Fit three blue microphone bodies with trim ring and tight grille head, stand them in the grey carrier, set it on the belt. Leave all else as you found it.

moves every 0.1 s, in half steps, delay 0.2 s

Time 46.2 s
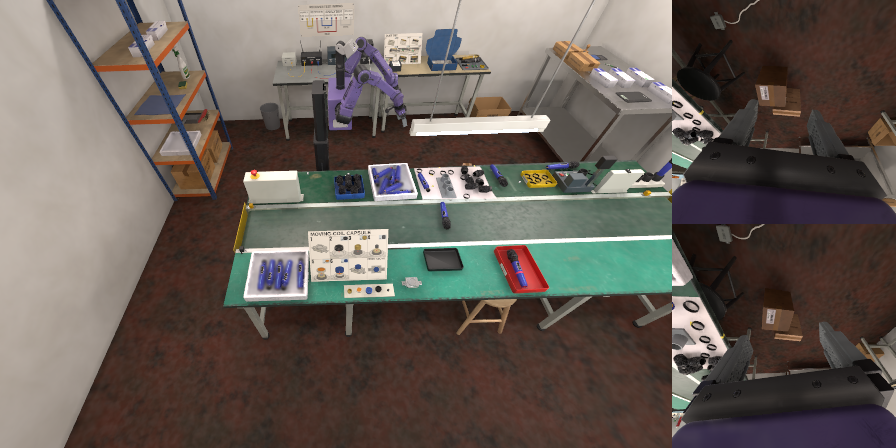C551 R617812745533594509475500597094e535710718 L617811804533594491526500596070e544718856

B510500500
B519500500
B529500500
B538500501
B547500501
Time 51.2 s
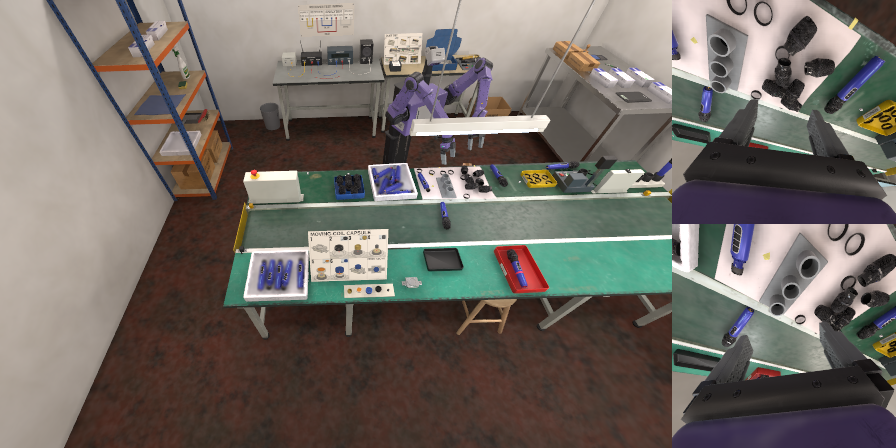C551 R671812629523594475573500568094e609710689 L723811656507594467597500523070e735718746

B516498431
L501500502 B515498437
B514498443
B512499450
B510499457
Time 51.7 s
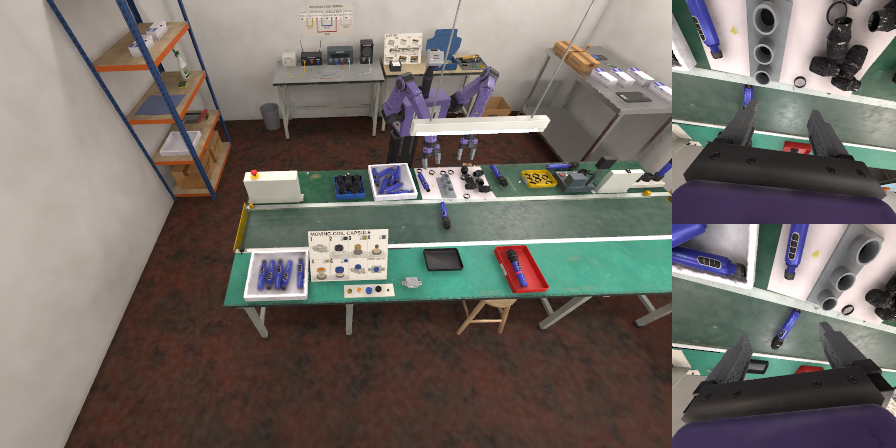C551 R642812617516594470588500548094e596710690 L699811630499594466600500497070e733718714

R502500501 L502498501 B509499463
L503498503 B507499469
B505499477
R502500499 B503499485
R504498501 L503498503
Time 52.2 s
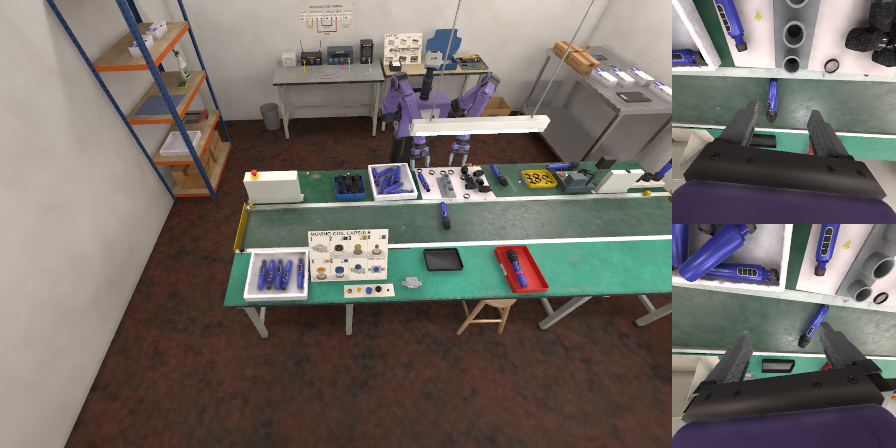C551 R624812613512594468594500534094e589710692 L682811618494594466599500483070e728718696

hold
L502500501
hold
R498500501
hold
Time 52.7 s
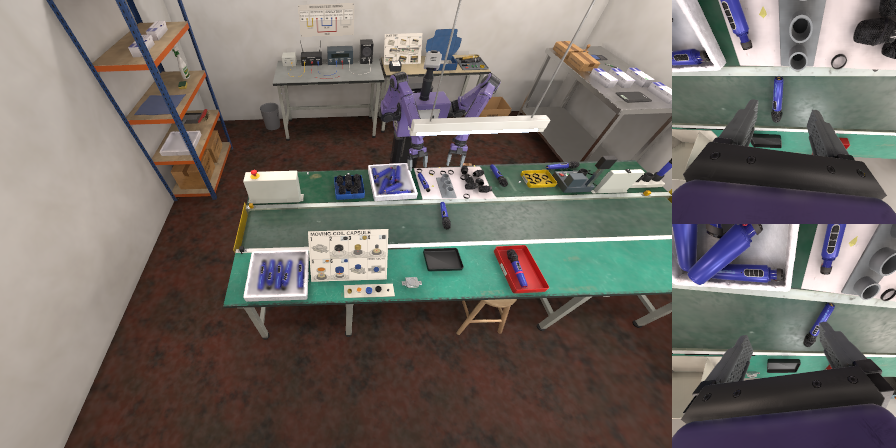C551 R621812612511594468595500532094e588710692 L680811616493594466598500480070e727718693

hold
hold
hold
R473506506502508501500 L506518515508498498500 B500500500
R443514510504516501494 L514540534518498497496
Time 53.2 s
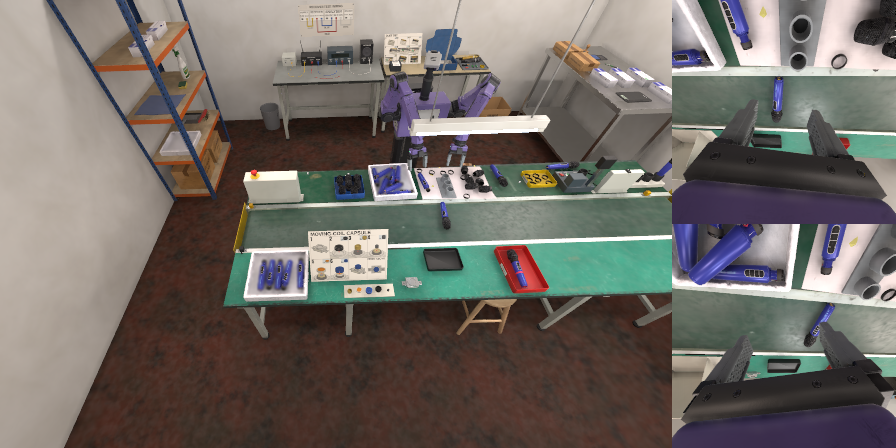C551 R621812612511594468595500532094e588710692 L679811616493594466598500480070e727718693

R397526519509526502500 L525574559531494493500
R365534524513534502494 L533598578541494492497
R342538528515540502500 L539614593549492490500e507536452
R332542531517544501497 L541622601556492490500
R328542532517546501500 L543618600554490491500
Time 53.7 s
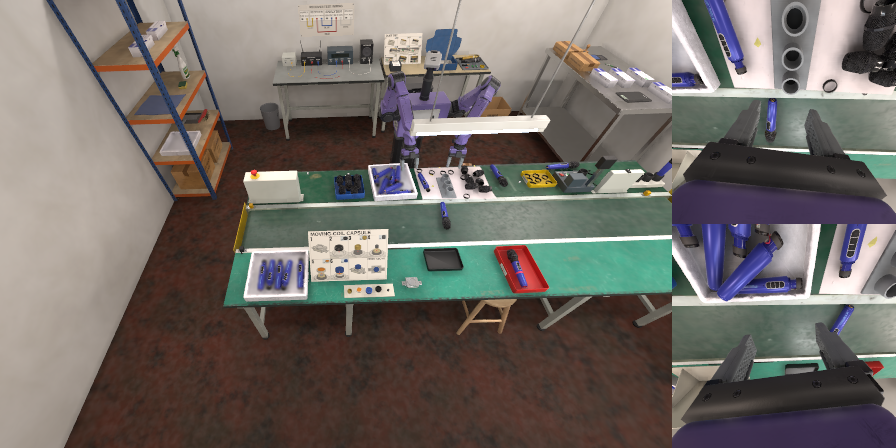C551 R605816615506596471598500519084e585710693 L683822625497598482599500483063e727719690

R329544534517546501496 L539610593552492492497
R329544534517546501500 L531586574540494495500
R329542534516546499496 L522564556530496496500
R329542534516546499500 L513536532
R329542534516546498496 L507518517510498499500
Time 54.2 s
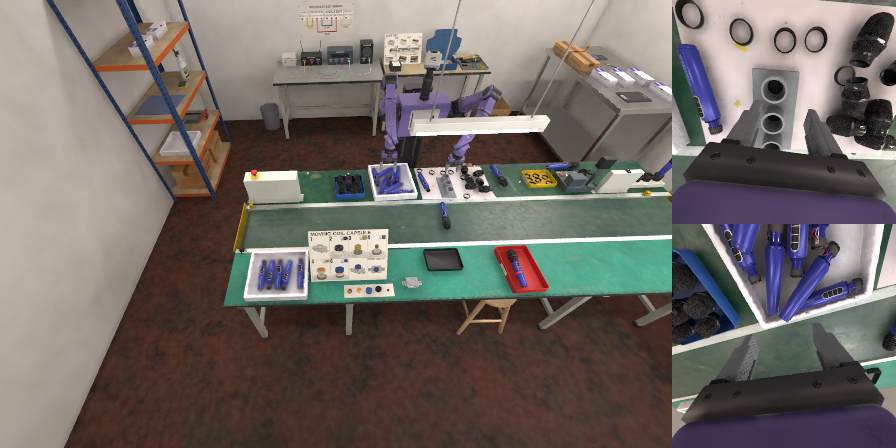C551 R572824621499598481599499489073e575711691 L691844643502599515599500488060e728729679

R329542534518546497500
R331542533515546496496
R335542532515544496500 L500498500500500500500
R345540532513542494500
R370532526512534497500
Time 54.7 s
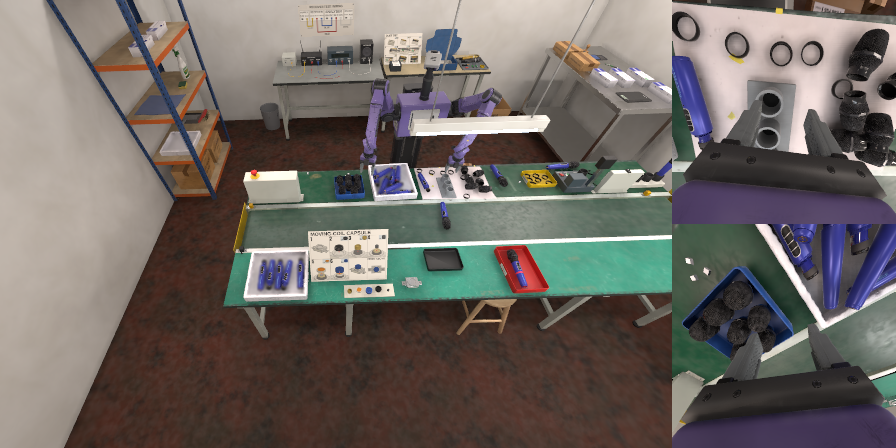C551 R540832627498600493591499459065e562716686 L692847646502598521599500489060e728732677

R404522519510526497500 L500500500
R443512512506516498500
R473506506
hold
hold
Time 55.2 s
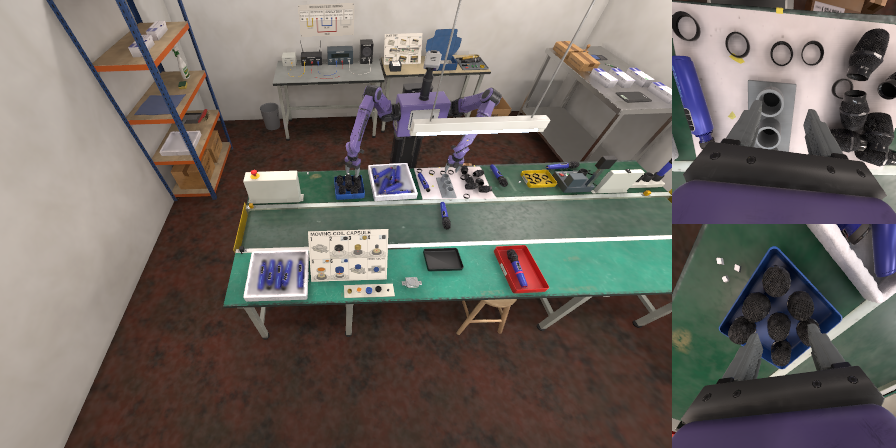C551 R518837631500600500581500442065e550724683 L692847646502598521599500489060e728731677

hold
R503510482498486501497 L499508525500516500497e505500503
R508522462498468501496 L498520551500536500500e501500502
R516540433498444501500 L489542586500560500500e488502493
R520554415501426502500 L481562603499574498494e465506481
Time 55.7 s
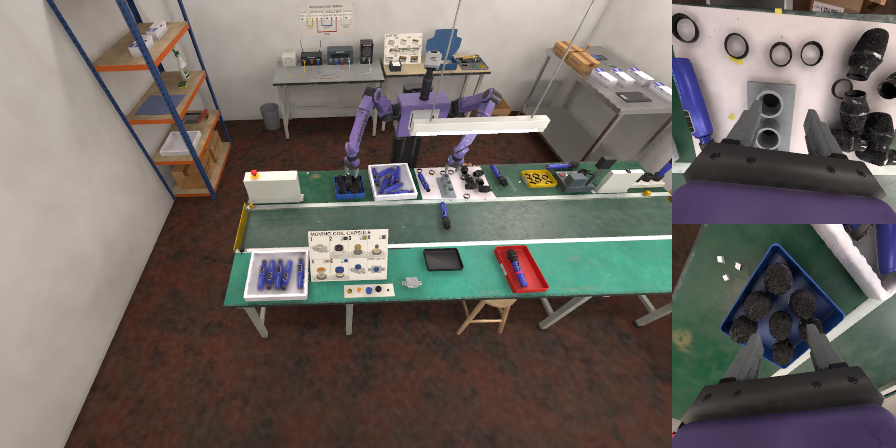C551 R518838630500600500582500443061e549724682 L692848647503598521599500486057e728731677

R518562416501426502500 L480576599499572498500
R515566429500438500500 L484580582500560500500
R510566454498460501500 L494576554501540502500
R506568476 L502572535
R502570491 L506564521
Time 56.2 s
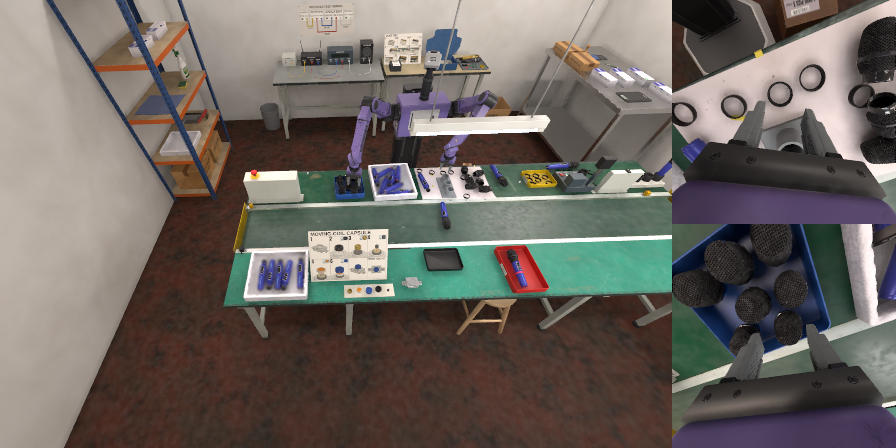C551 R521849616500600501599500483061e545735674 L689860664512598517584499446051e722733673

R501570498 L508554512
R500566500 L504536507
R500556500 L503518503500500500485
R500536500 L500506500
hold
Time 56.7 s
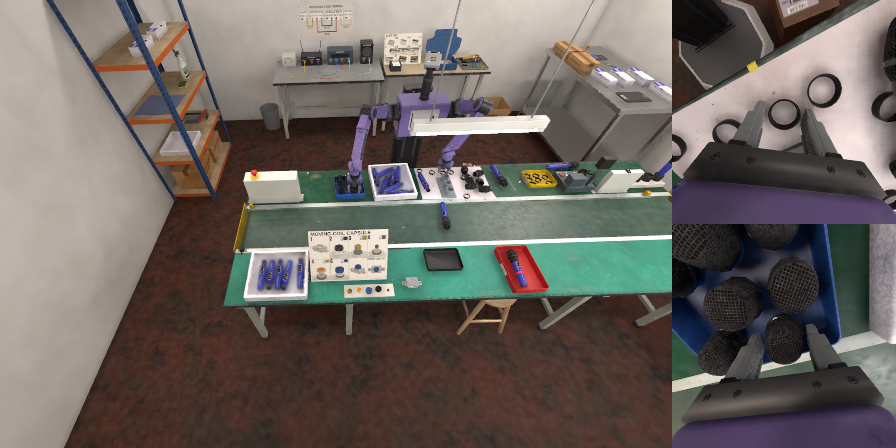C551 R521862614499600500599501489061e543745668 L690871668512598517580500441048e715740667

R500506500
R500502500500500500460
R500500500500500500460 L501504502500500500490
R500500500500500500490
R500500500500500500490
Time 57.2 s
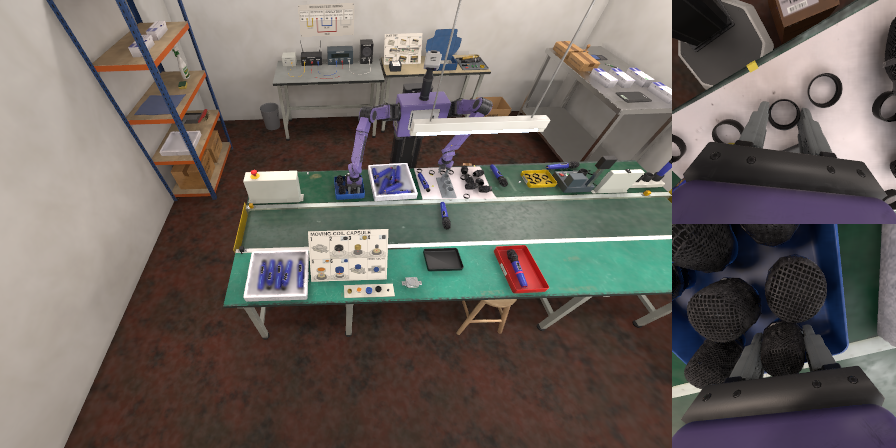C551 R521866614499600500599500489052e543748666 L689871668512598516580500440041e715740667

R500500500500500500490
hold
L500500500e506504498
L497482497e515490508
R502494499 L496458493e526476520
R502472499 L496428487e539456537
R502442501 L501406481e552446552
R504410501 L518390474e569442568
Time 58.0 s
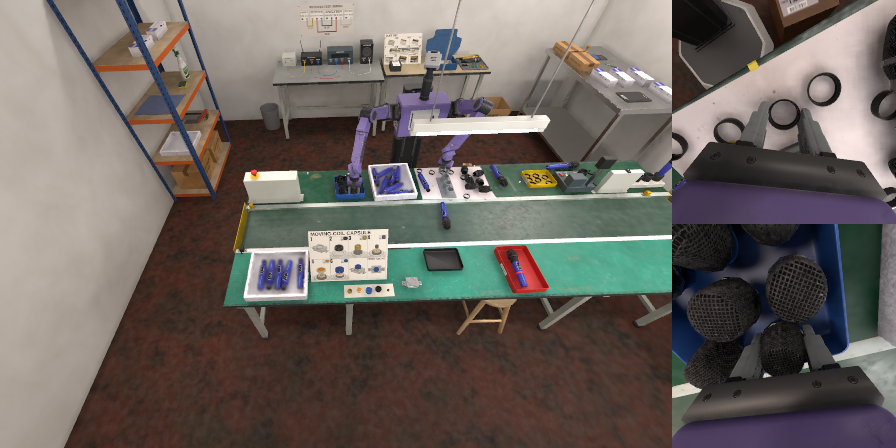C551 R521866614499600500599500489052e543748666 L689869667512598516580500440041e716739667

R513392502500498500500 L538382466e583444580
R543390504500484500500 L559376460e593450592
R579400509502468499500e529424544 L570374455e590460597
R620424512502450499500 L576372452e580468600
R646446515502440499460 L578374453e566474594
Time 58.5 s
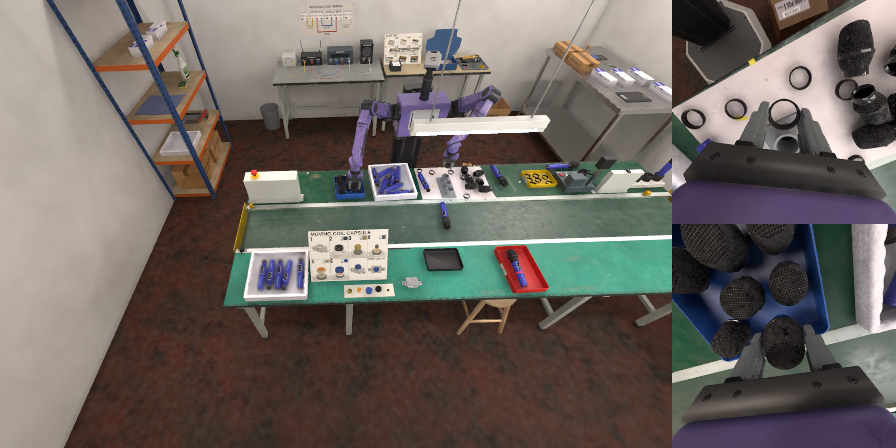C551 R523850614500600499600500490053e545737672 L693849662512598516580500440041e729728681

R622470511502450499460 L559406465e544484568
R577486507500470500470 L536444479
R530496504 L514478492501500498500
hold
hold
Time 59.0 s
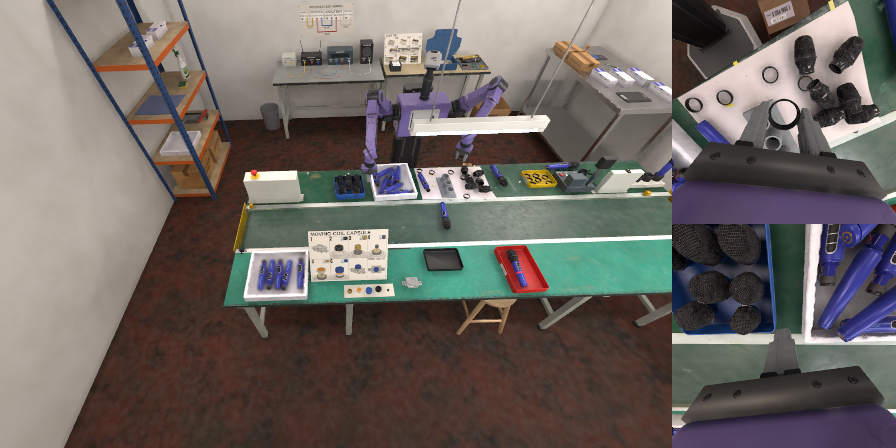C551 R546839616499600499598501522000e552727677 L706828654512598516580500440041e742723697

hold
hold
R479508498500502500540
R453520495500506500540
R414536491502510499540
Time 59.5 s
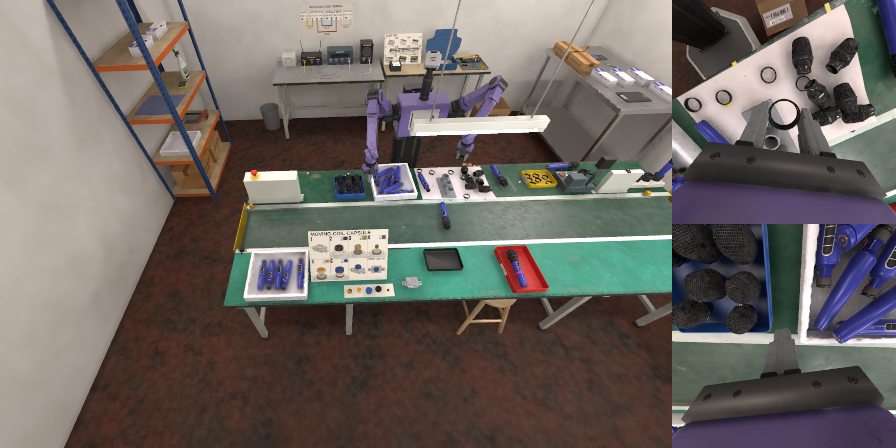C551 R546839617500600499597500523000e553726677 L706827654513598516580500440041e742723697

R393546489502512499520
R397554490502512499500
R416558491
R448562494
R474564497
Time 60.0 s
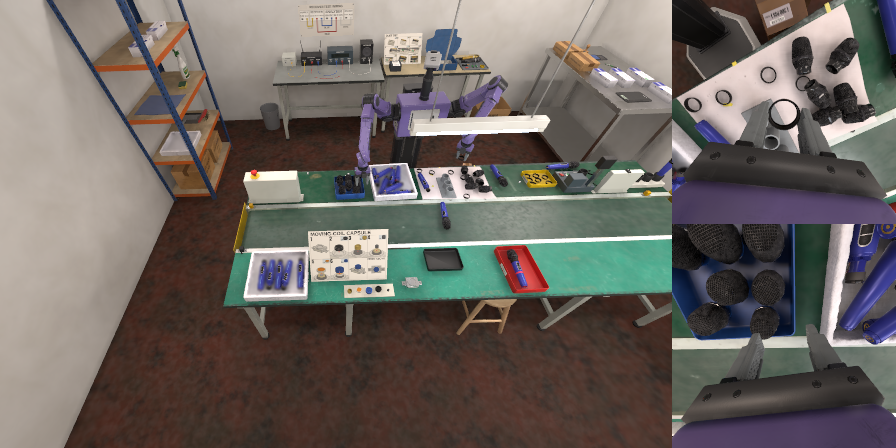C551 R532846615500600500598500518060e546733675 L706827654513598516580500441041e742723697

R492566500
R498566501498502501500
R500562500
R500554500
R500536500
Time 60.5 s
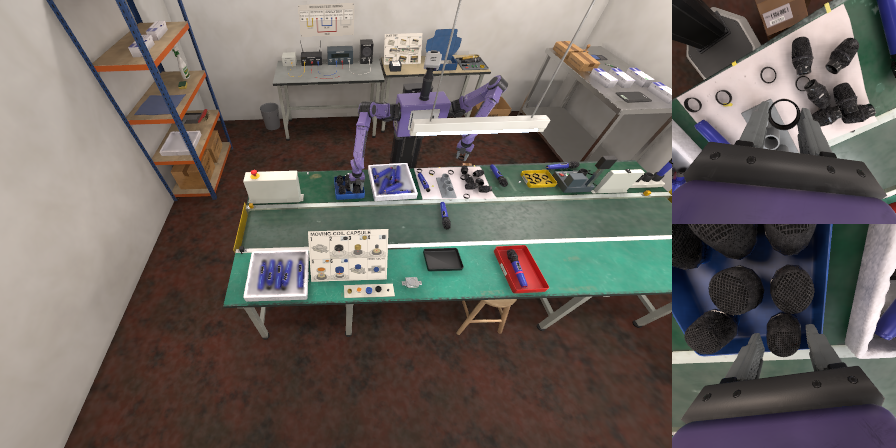C551 R526858614500600500599500516060e542743670 L706827654513598516580500441041e742723697

hold
R500506500
hold
hold
R500500500500500500460
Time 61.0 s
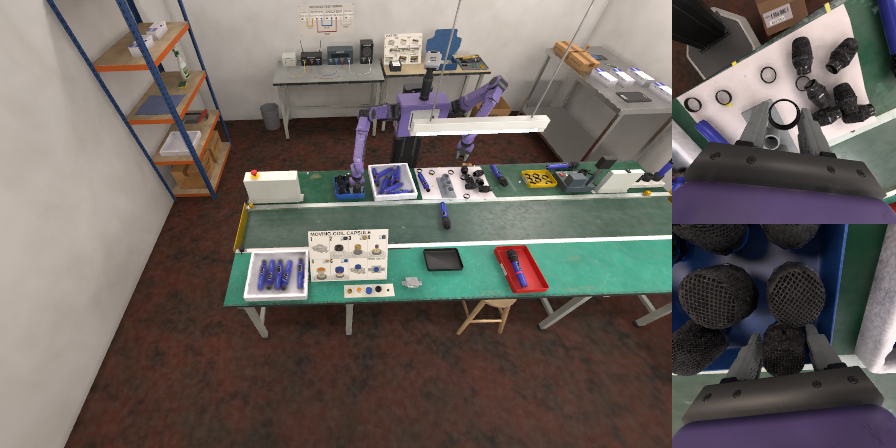C551 R526865614500600500599500515060e541747668 L706827654513598516580500441041e742723697

R500500500500500500460
R500500500500500500460
R500500500500500500490
R500500500500500500490
R500500500500500500490
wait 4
R500472500 L512494490
R502442499 L524486481
R504408501 L530482475
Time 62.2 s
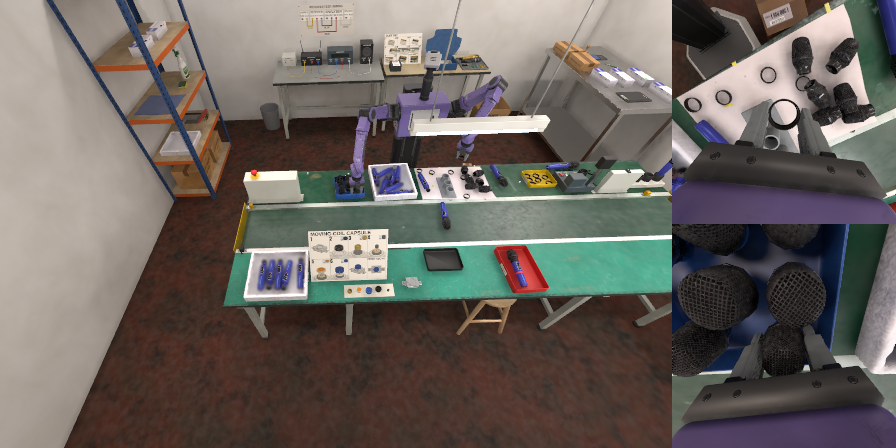C551 R525866614500600500599500515053e541748667 L706827654513598516580500441041e742723697

R515390502500498500500 L531482477
R539386506502484501500 L522488483
R571394507502470501500
R611412510502452499500e538432539
R643430513502440499500e543438534
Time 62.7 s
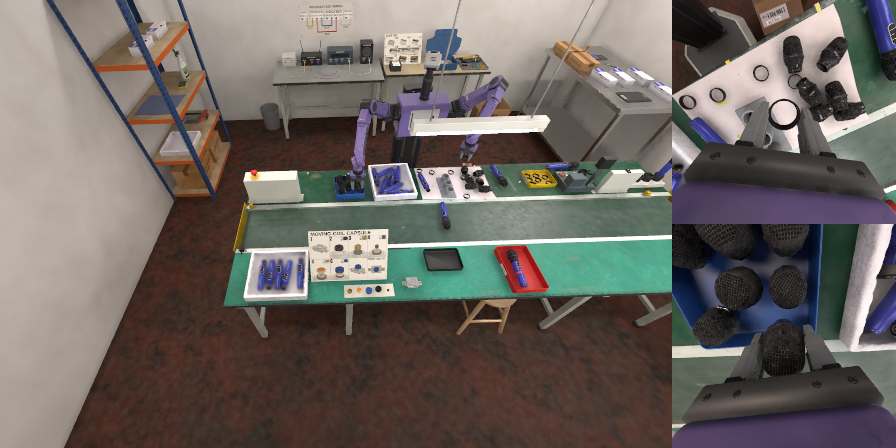C551 R527850614500600499599500516053e543737673 L711824650512598517580500441041e744724699

R663446518502432499500e545448527
R672454522500430500500
R674464528500428500500
R674470534500428500500
R674480542501426498500
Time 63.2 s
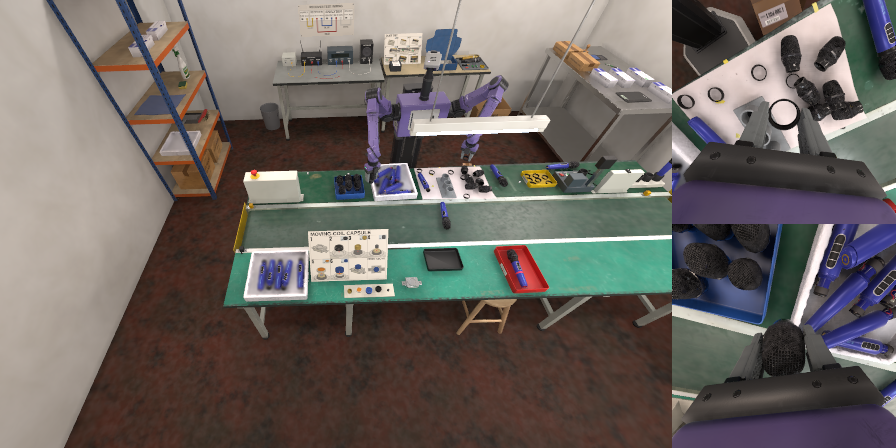C551 R553836617499600500586501552053e552725679 L712824650513598516580500441041e744724699

R672488549501426498500
R670498558501426498500
R668506565502426499500
R668512571502428499500
R666514573502428499500e561498481
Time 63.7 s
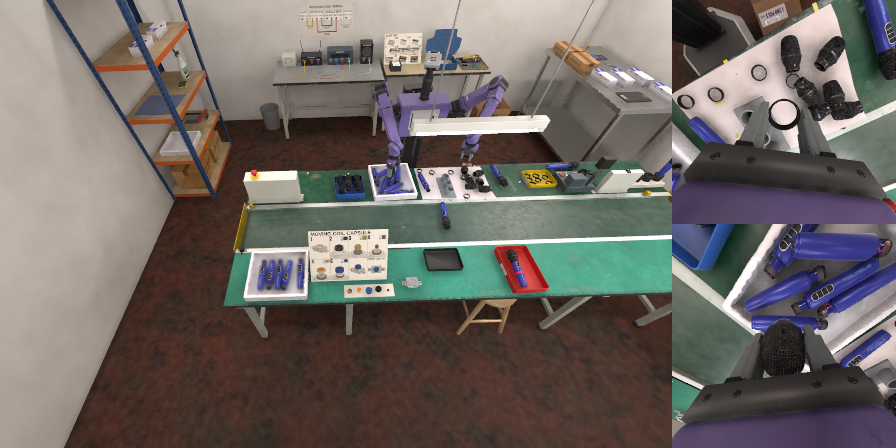C551 R586832625499600500551501586053e563719681 L712824650513598517580500441041e744724699

R664516574501428498500
R664516574501428498500
R664522574501428498500
R664528572501428498500
R661544569501428498500
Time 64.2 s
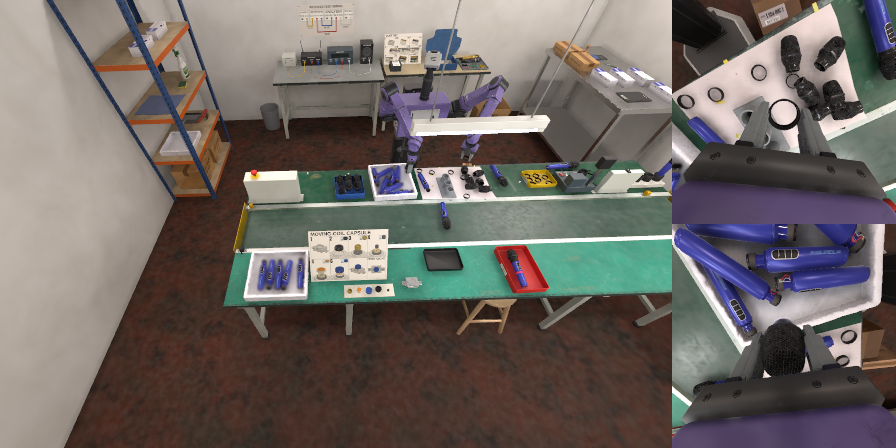C551 R618834638499600500506500600053e576718678 L712824650513598516580500441041e744723699

R655564562501428498500
R644582555501430498500
R629594544501434496500
R599590534501448496500
R569582522499464496500e562570468
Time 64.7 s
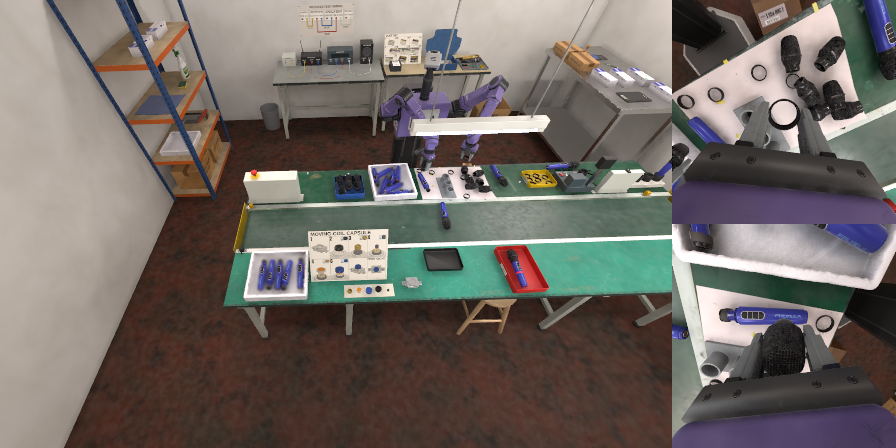C551 R648843651498600500459499591053e597726671 L712824650513598516580500441041e744723699

R537572514e535562469
R519566507e517560466
R507560502e507556467
R504554501e502550470
R502538499
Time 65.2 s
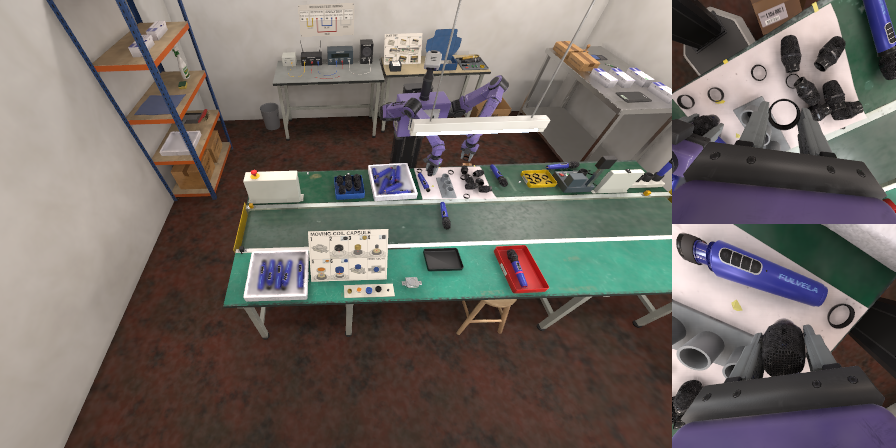C551 R661859655499600500438500578053e609739665 L712824650513598516580500440041e744724699

hold
hold
hold
hold
R500500500500498500510
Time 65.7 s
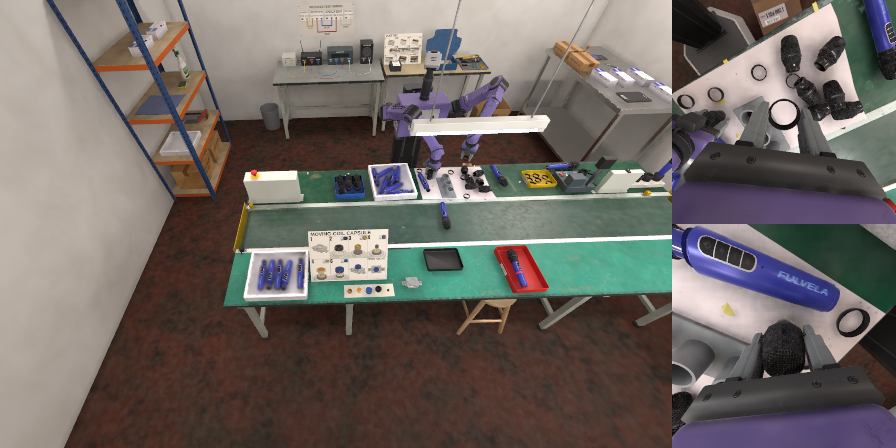C551 R662866655500600500438500578053e609746661 L712824650513598516580500441041e744723699

hold
hold
hold
R500486500
R500462500
R500430500
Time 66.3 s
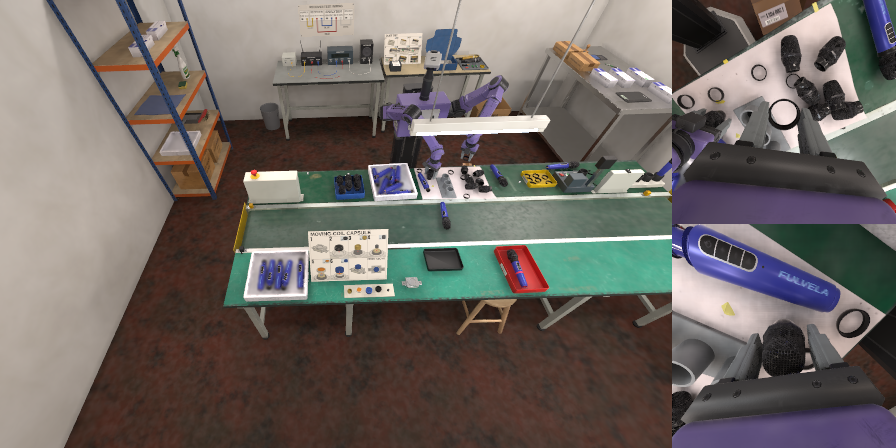C551 R662866655500600500437500578063e609746661 L712824650513598516580500441041e744723699

R498406501
R494402493500490500500
R486416481501468502500
R478440465501442502500
R469462450501418502500e424522467
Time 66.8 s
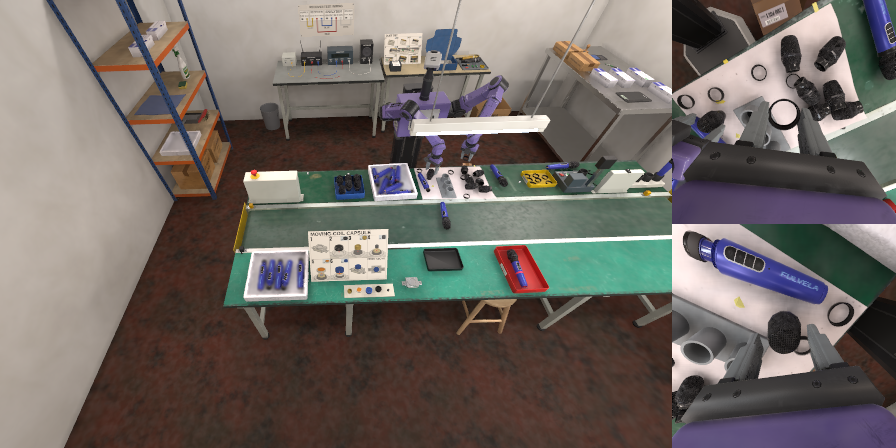C551 R662854655500600499437501577063e604738663 L712824650513598517580500441041e744723698

R465478441501406502500e421536462
R462484438498400501500e421544462
R462486438498400501500
R463486442498404501500
R467490451498418501503
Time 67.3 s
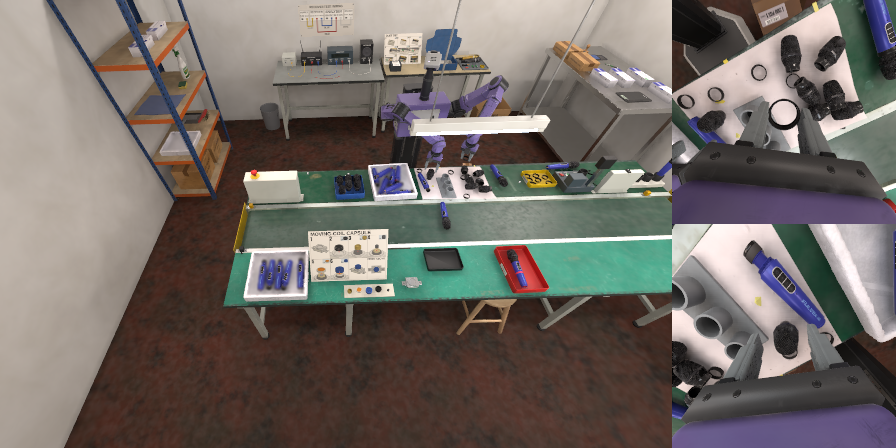C551 R656845646500600500407500537063e589741658 L712824650513598516580500441041e744724699

R476492461498436501500
R485494475498458501500
hold
R496498495
hold
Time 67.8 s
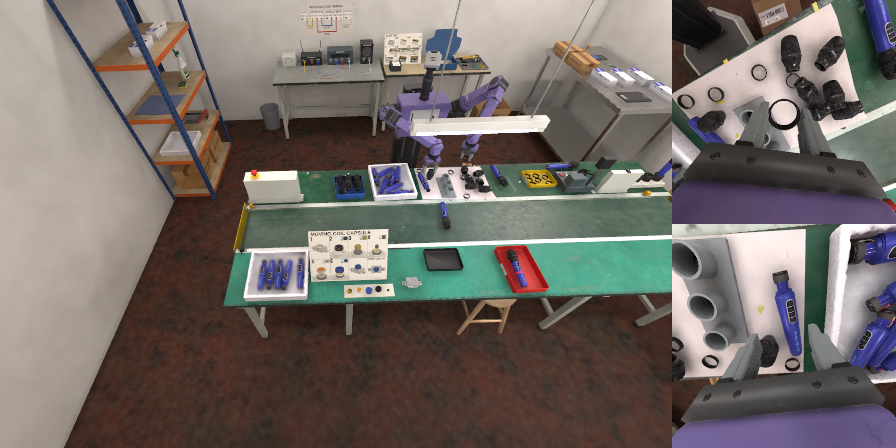C551 R650843637500600498401500485066e579747654 L712824650513598516580500441041e744723699

hold
hold
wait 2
R497518511500500500495
R494540523500502500489
R490566538500504500500e507524490
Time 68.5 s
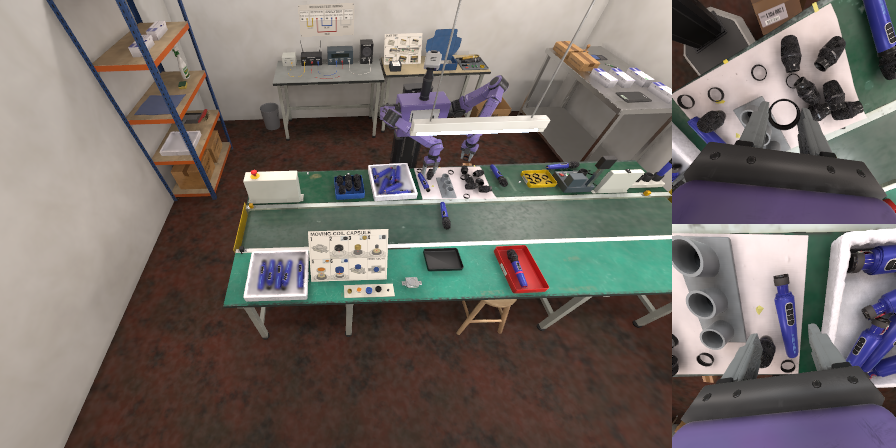C551 R650843636500600498402500481066e578747654 L712824650513598516580500441041e744723699

R486582546500504500497
R487586543500504500500
R489584534499504498500
R493578521
R495572512
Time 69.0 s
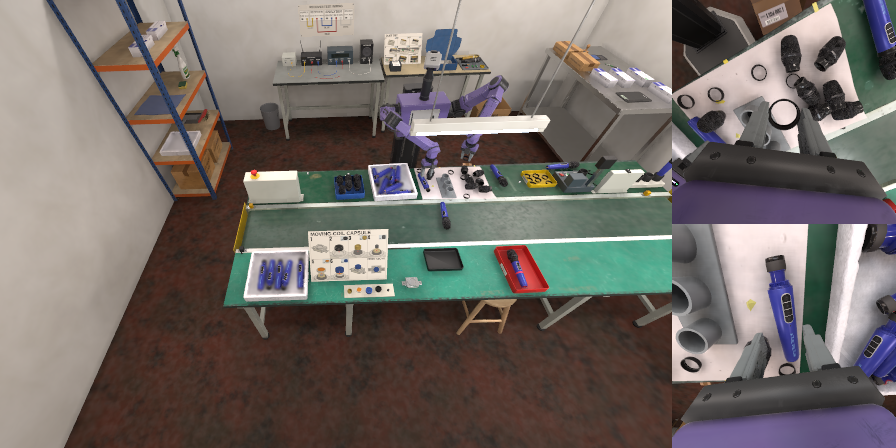C551 R648855642500600498401500483052e580751652 L712824650513598516580500441041e744723699

R499562502
R498552501
R500534500
R500518500500500500460
R501506502500500500460
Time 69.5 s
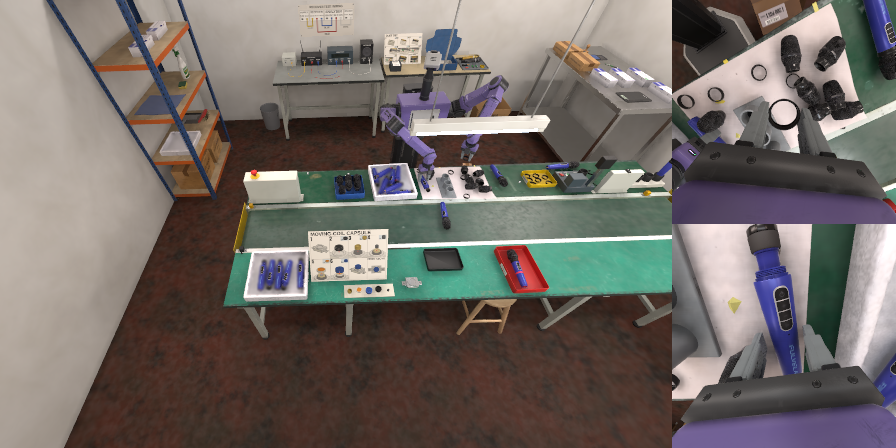C551 R647868645501600498401500484052e584758650 L712824650513598516580500441041e744723699

R500500500500500500464
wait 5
R500496500
R500474500e488488503
R500446500e479472508
R500414500e471452515
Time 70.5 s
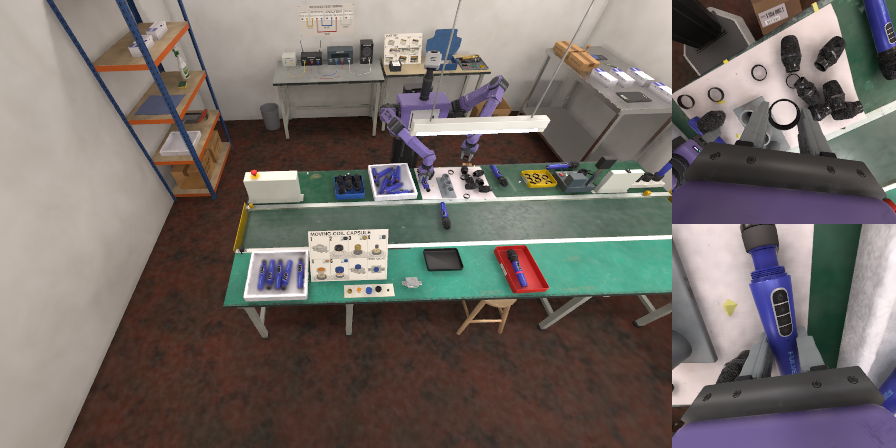C551 R647871645501600498401500484036e585759650 L712824650513598516580500441041e744723699

R498392501e467438522
R494386502498504501500e466432526
R490394503496512501500e467432530
R488420501488538501500
R487448498480566502500
